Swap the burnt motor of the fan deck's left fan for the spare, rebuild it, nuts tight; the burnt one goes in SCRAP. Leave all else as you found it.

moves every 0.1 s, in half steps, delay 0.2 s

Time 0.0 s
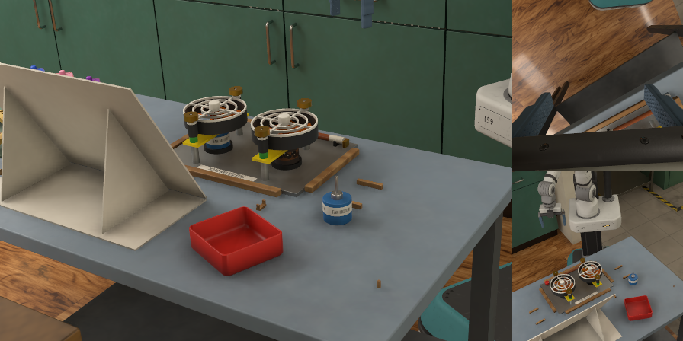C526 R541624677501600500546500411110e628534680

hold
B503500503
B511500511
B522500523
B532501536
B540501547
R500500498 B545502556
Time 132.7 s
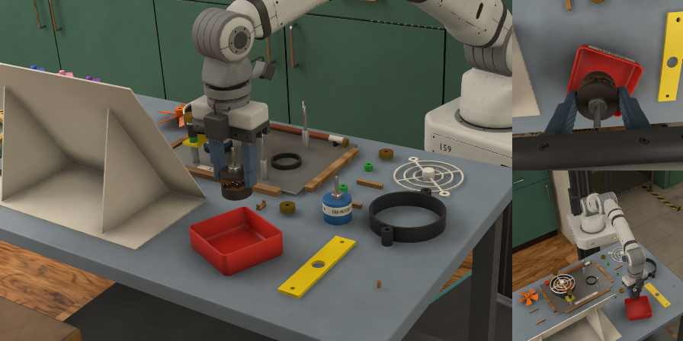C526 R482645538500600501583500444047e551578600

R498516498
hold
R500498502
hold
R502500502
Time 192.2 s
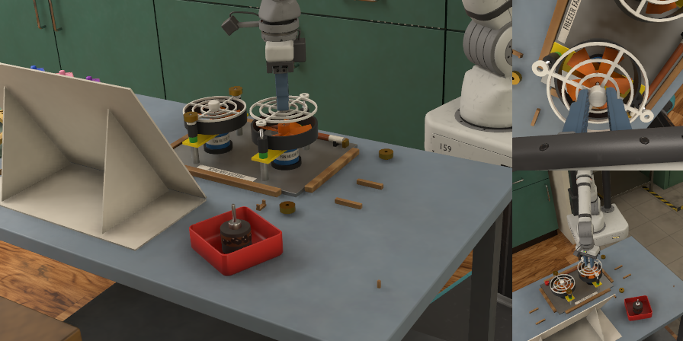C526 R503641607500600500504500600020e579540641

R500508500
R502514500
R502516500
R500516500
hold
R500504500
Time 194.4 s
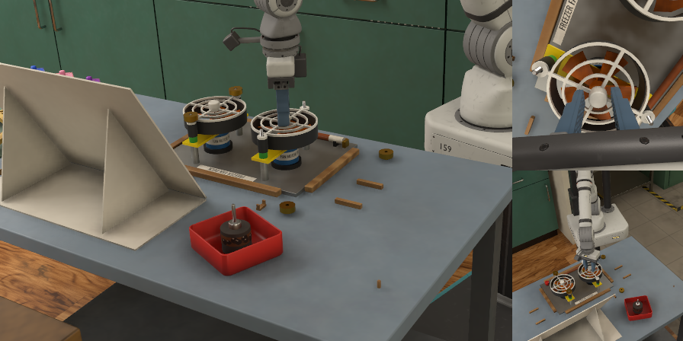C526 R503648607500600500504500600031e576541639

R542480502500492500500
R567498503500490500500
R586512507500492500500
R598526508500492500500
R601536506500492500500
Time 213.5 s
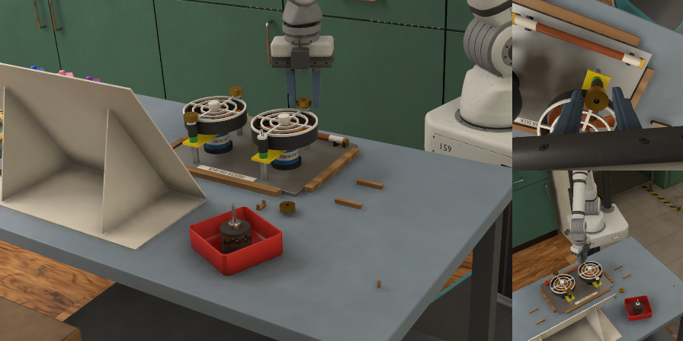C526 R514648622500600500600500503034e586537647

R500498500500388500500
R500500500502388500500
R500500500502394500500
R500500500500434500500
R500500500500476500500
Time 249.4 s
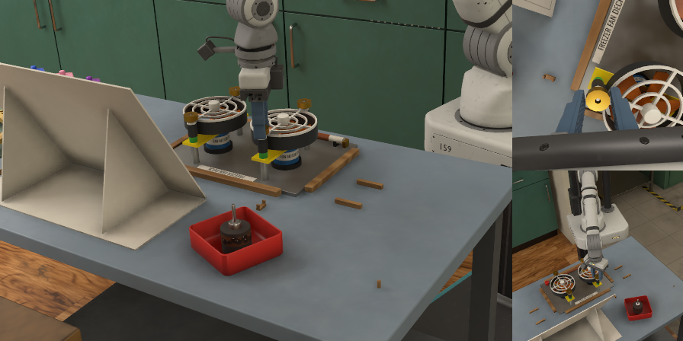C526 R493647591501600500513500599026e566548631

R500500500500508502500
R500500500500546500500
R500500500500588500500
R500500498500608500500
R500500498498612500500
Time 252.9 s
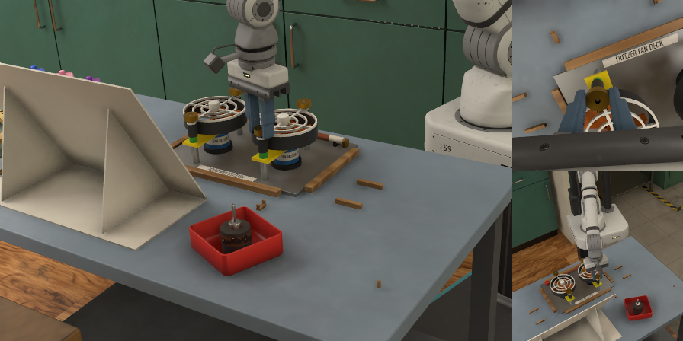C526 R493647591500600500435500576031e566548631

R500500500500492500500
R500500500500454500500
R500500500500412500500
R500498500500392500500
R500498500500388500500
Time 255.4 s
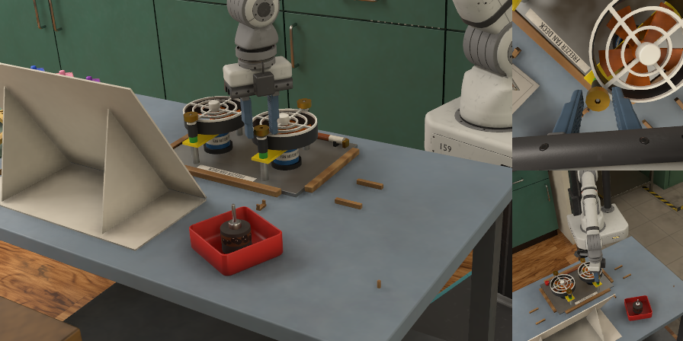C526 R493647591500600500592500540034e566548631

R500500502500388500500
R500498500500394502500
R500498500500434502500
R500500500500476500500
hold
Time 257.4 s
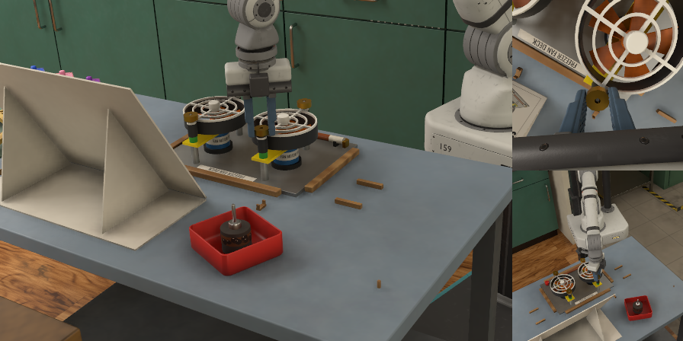C526 R493647591500600501599500484025e566548631

R500500500498612500500
R500500500498612500500
R500500500498612500500
R500500500498612502500
R500500500498612502500
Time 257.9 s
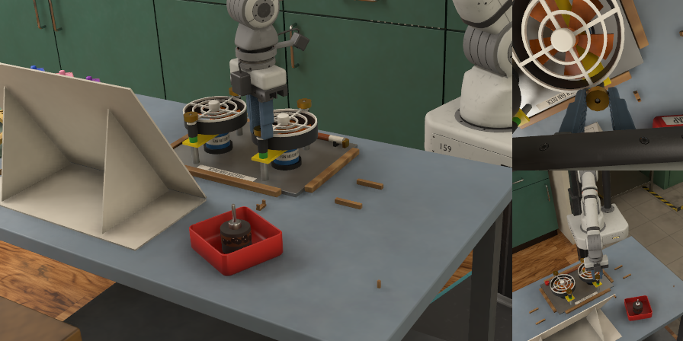C526 R493648591500600501546501411025e566548631

R500500500498614502500
R500500500498614502500
R500500498498612502500
R500500498498612502500
R500500498498612502500
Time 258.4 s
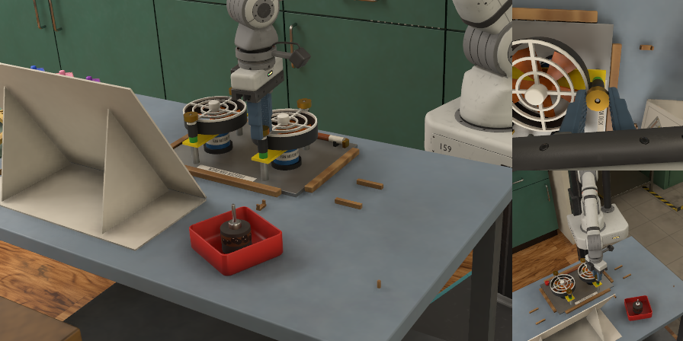C526 R493648591500600501446501416025e566548631

R500500498498612502500
R500500498498612502500
R500500498498612502500
R500500498498612502500
R500500500498614502500
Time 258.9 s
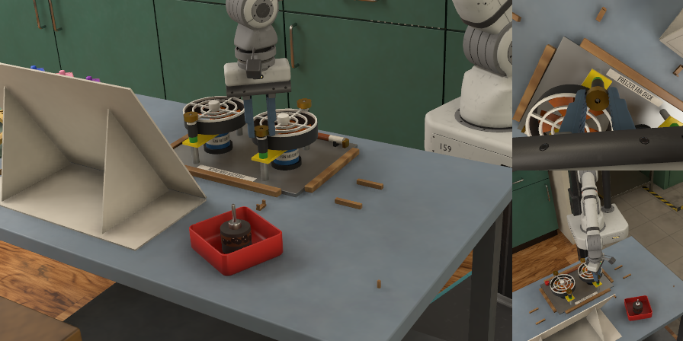C526 R493648591501600501401501515025e566548631

R500500500498606502500
R500500500500566502500
R500500500500524502500
hold
hold
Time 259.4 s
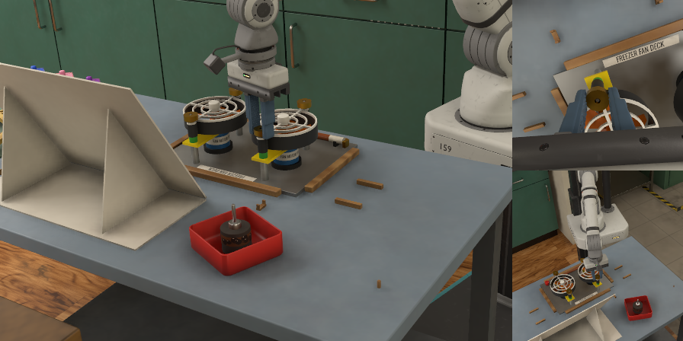C526 R493648591501600500435500576025e566548631

R500500500500500500510
R500500500500500500509
hold
hold
R500500500500492500500
R500500500500452500500
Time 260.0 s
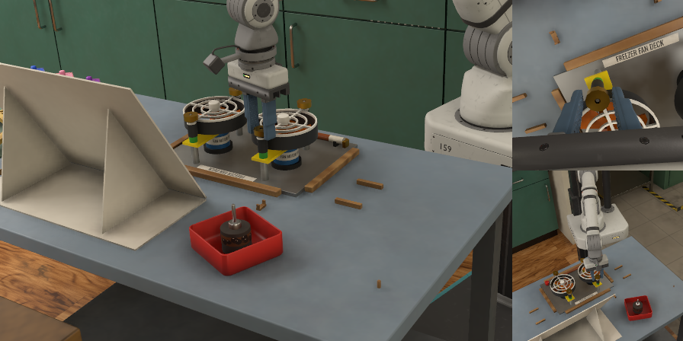C526 R493648591500600500435500576034e566548631

R500500500500412502500
R500500500500392502500
R500498500500388500500
R500500500502388500500
R500500500502388500500
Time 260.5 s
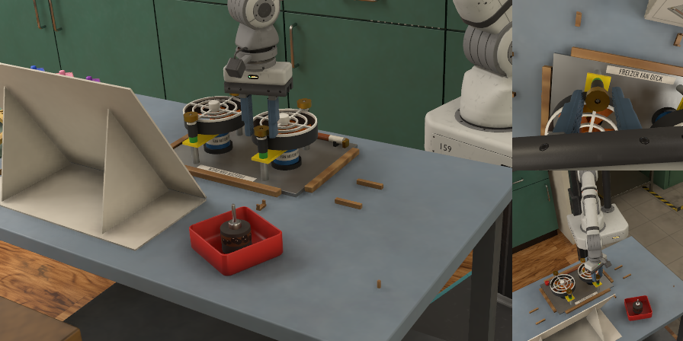C526 R493648591500600500402500521034e566548631

R502500500500388500500
R500500500500388500500
R500500500500388500500
R500498500502388500500
R500498500502388500500
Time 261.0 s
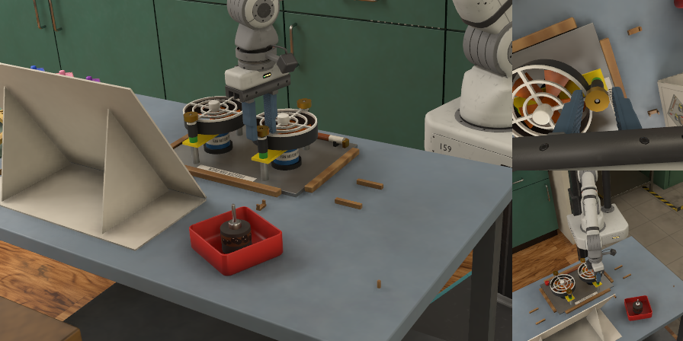C526 R493648591500600500432500426034e566548631

R500500500500388500500
R500500500500386500500
R500500500500386500500
R500500500500388502500
R500500500500388502500
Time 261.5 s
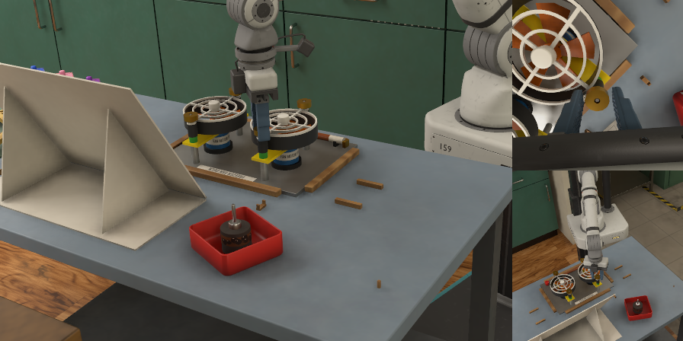C526 R493648591500600500540500408034e566548631

R502498502502388500500
R502500500502388500500
R500500500502388500500
R500500500500388500500
R500500500500388500500
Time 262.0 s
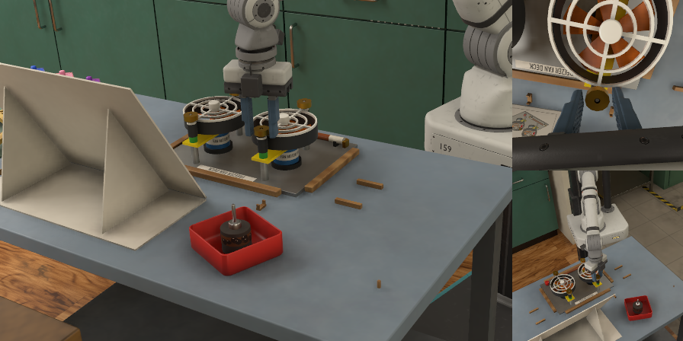C526 R493648591500600500599500489034e566548631

R500500500500388502500
R500498500500388502500
R500498500502388500500
R500500500502388500500
R500500500500394500500
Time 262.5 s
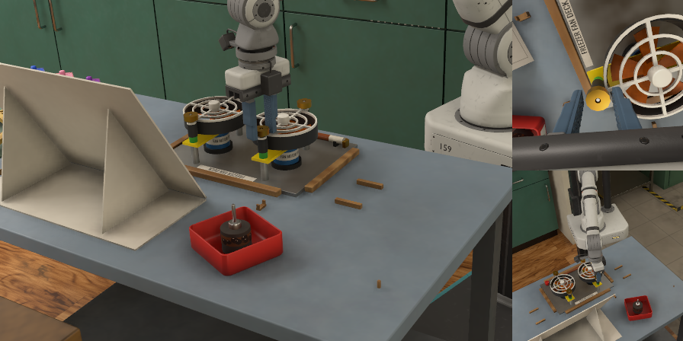C526 R493648591500600500568500573034e566548631

R500500500500434500500
R500500502500476500500
R500500500
R500498500500500502466
hold
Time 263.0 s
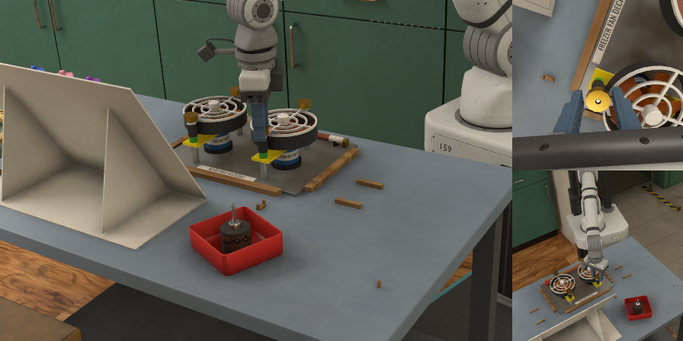C526 R493648591501600500513500599034e566548631

R502500500500502500500
hold
hold
hold
R500500500500508500500
R500500500500546500500
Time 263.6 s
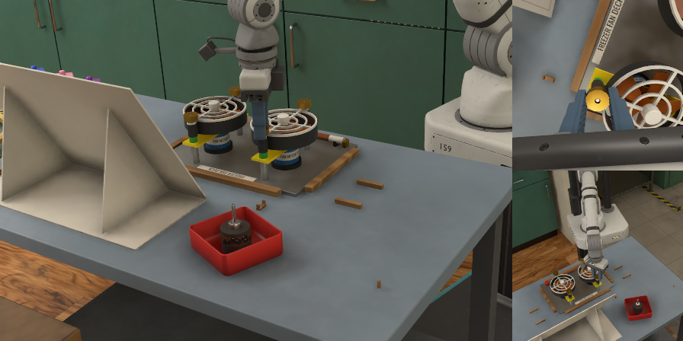C526 R493648591500600500514500599025e566548631

R500500500498588498500
R500500500498608498500
R500500500498612500500
R500500500498612500500
R500500500498612500500
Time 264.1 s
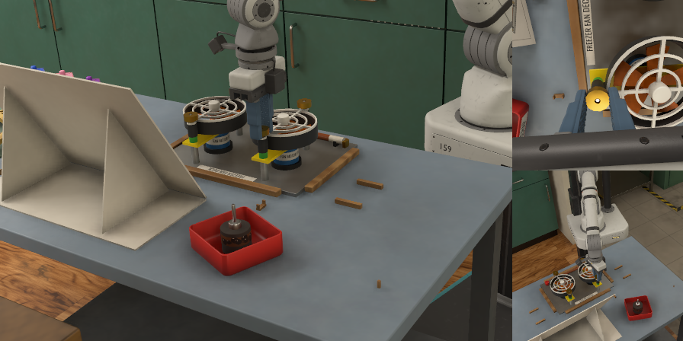C526 R493648591500600500563500578025e566548631

R500500500498612500500
R500500500498612500500
R500500500498612500500
R500500500498612500500
R500500500498614500500
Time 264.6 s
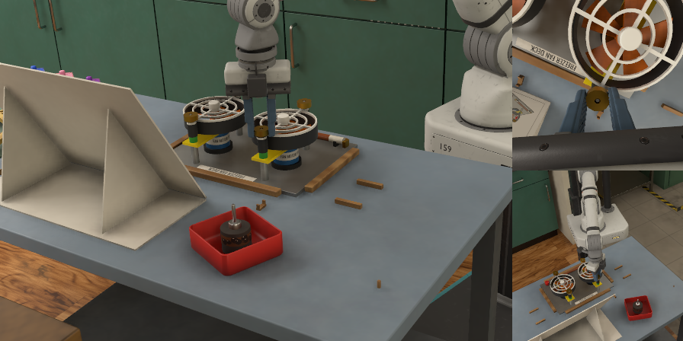C526 R493648591500600500599500485025e566548631

R500502500498614500500
R500502500498612500500
R500502500498612500500
R500502500498612502500
R500502500498612502500
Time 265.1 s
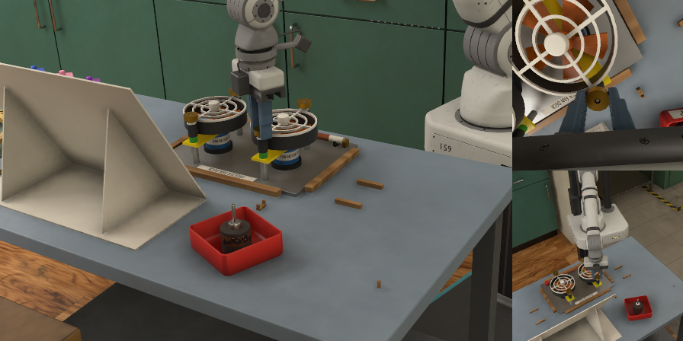C526 R493648591500600501536501407025e566548631

R500502500498612500500
R500502500498612500500
R500502500498612502500
R500502500498614502500
R500502500498614502500
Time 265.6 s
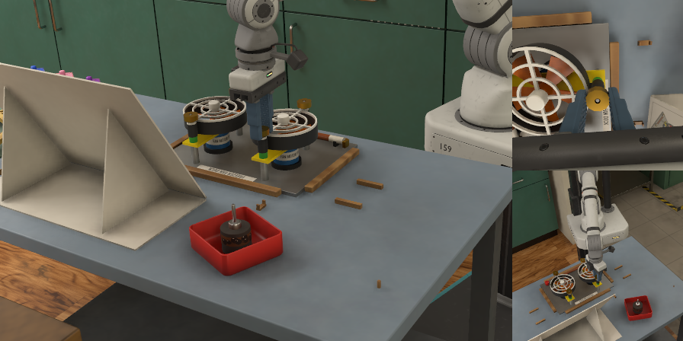C526 R493648591500600501430501429025e566548631

R500502500498612502500
R500502500498612502500
R500502500498612502500
R500502500498612502500
R500502500498606500500
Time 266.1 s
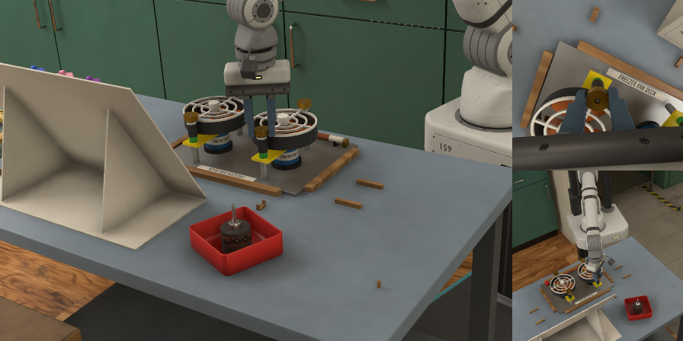C526 R493648591501600500403500525025e566548631

R500502500498566500500
R500502500500524500500
hold
hold
R500502500500500500510
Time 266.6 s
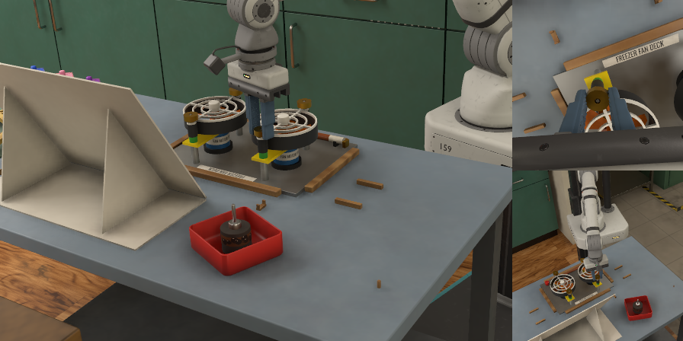C526 R493648591500600500435500576025e566548631

R500502500500500500509
hold
hold
R500498500500492500500
R500498500500456500500
R500500500500416500500
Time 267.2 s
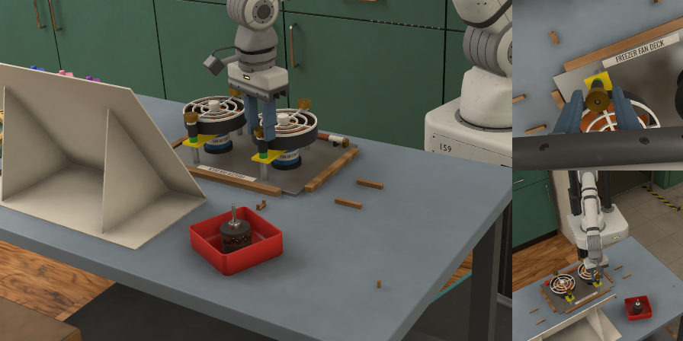C526 R493648591500600500436500576034e566548631

R500500500500398500500
R500500500500394500500
R500498500500394502500
R502500502500394500500
R502500500500396500500
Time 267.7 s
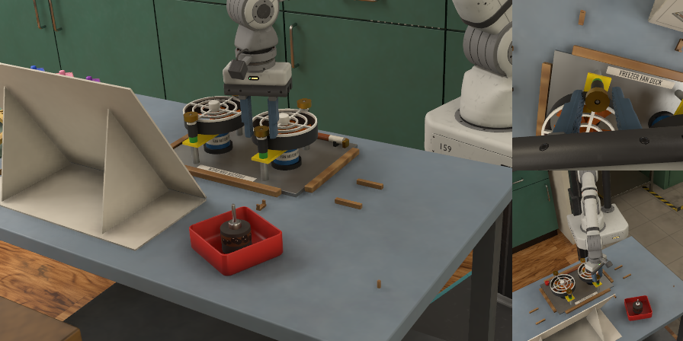C526 R493648591500600500401500516034e566548631

R500500500502396500500
R500500500502394500500
R500500500500394500500
R500500500500394500500
R500500500500394500500
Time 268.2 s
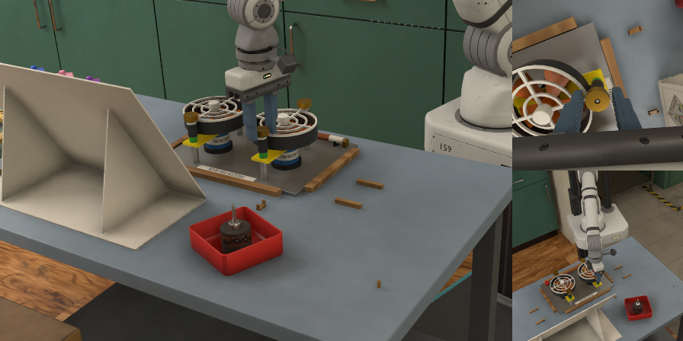C526 R493648591500600500432500427034e566548631

R498498500500394502500
R498502500500396500500
R500500500502396500500
R500500500502394500500
R500500500500394500500
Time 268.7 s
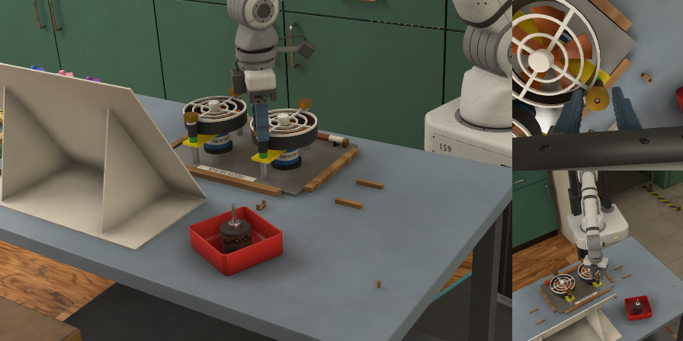C526 R493648591500600500523500403034e566548631

R500500500500394500500
R500500500500396502500
R500498500500396502500
R502498502500394500500
R502500502502394500500
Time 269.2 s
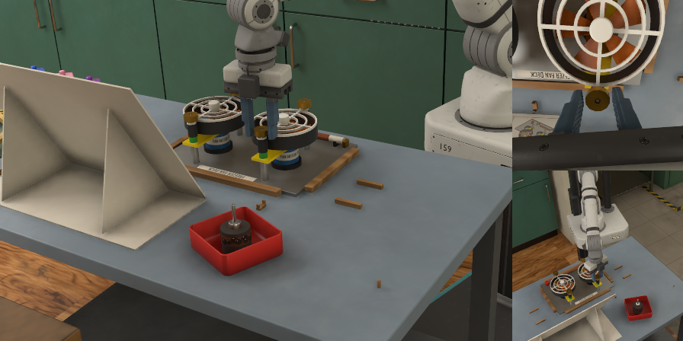C526 R493648591500600500594500465034e566548631

R500500500502394500500
R500500500502402500500
R500500500500438500500
hold
hold
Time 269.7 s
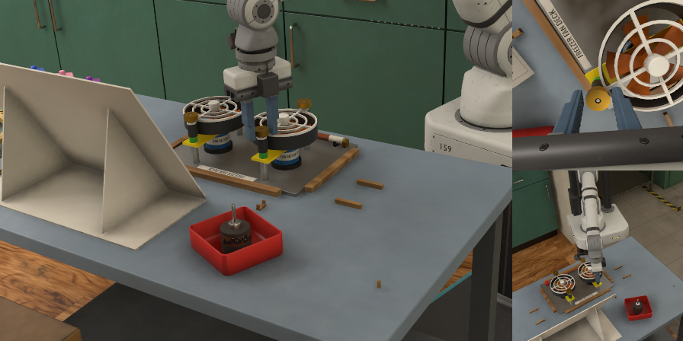C526 R493648591500600500582500557034e566548631

R500500500500500500466
hold
hold
hold
R500500500500508502500
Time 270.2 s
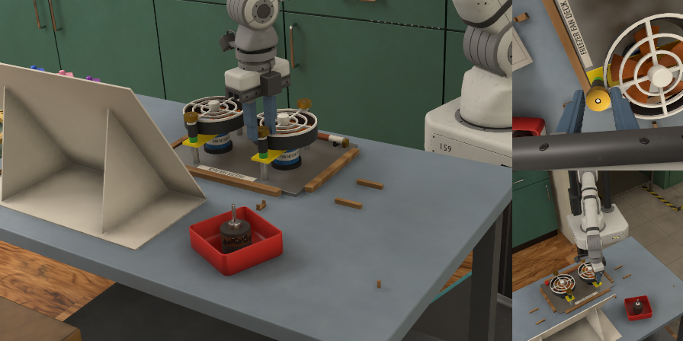C526 R493648591501600500576500565026e566548631

R500500500500546500500
R500500500500586500500
R500500500498604500500
R500500500498606500500
R500500500498608500500
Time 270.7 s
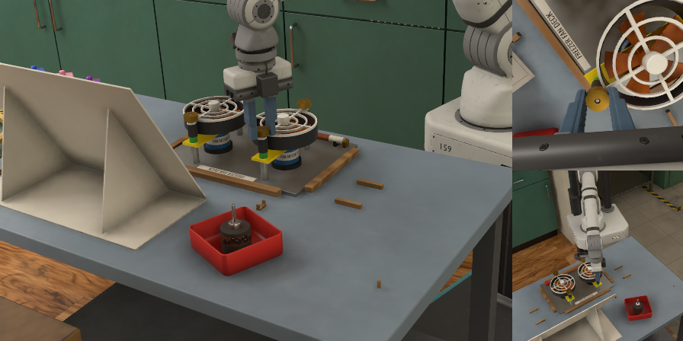C526 R493648591500600500593500537025e566548631

R500500500498608500500
R500500500498608500500
R500500500498608500500
R500500500498608500500
R500500500498608500500
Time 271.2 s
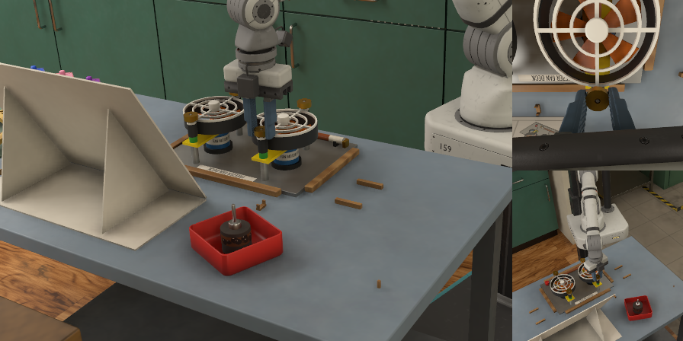C526 R493648591500600500576500435025e566548631

R500500500498608500500
R500500500498610500500
R500500498498610500500
R500500498498608500500
R500500498498608500500
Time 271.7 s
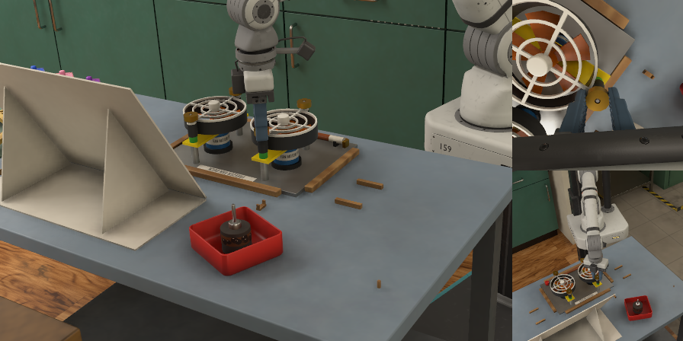C526 R493648591500600501485501401025e566548631

R500500498498610500500
R500500498498610502500
R500500498498606502500
R500500498498590502500
R500500498498572500500
